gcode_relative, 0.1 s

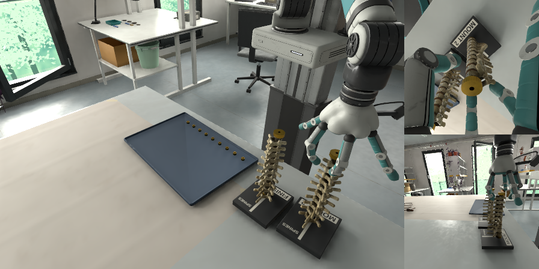R 489 518 236, 0 0 -100, 100 4 0, 59, tips 0 -37 147, 106 -35 135, 20 33 147, -22 30 147, -111 -36 131. Base. Camera 973 721 626, -45 -68 -59, -83 56 -2

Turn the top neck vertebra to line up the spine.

G91 G1 X0.0 Y0.0 Z0.0 A0.0 B0.0 C7.1 S58.0
M100 (middle) 0.9 -1.5 0.1
